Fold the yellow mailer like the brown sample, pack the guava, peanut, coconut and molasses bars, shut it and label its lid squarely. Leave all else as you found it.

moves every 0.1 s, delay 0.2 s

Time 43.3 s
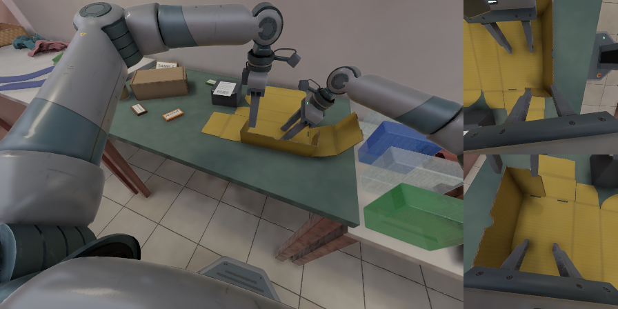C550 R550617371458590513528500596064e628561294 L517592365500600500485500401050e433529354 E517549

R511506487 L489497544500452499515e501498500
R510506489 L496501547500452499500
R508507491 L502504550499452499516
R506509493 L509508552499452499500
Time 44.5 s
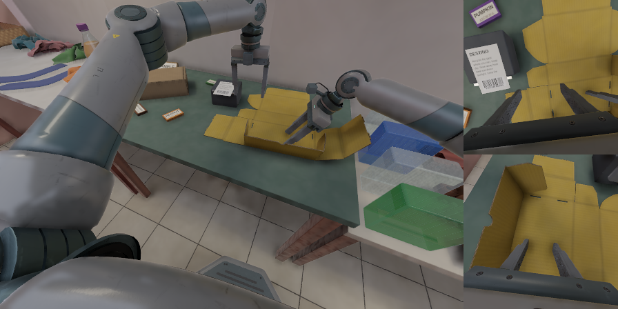C550 R554617366457590513528499596064e633562289 L517593407505600498595495471102e448530355 E517549

hold
hold
L501500499
hold
hold
L500500499
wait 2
L500519501
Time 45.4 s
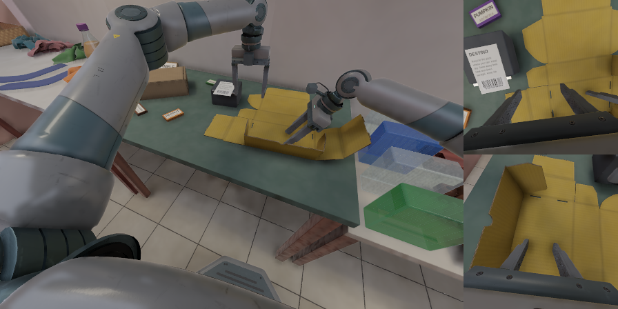C550 R554617366457590513528499596064e633562289 L518593407505600499595495471102e448530355 E517549

L500539503
L499553503
L500553503e502528505
L500544501
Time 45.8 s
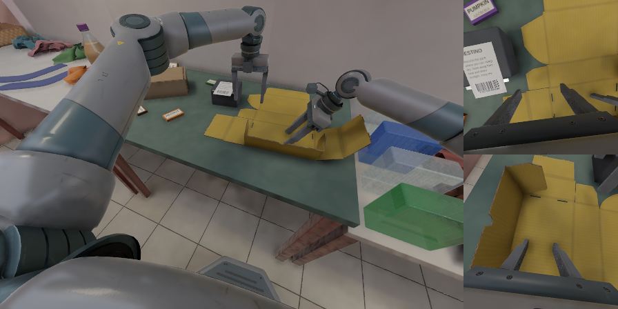C549 R554617366457590513528499596064e633562289 L518602408505600498595495471102e448534356 E517549

L502532500
L504519498
L507509498
L508503497
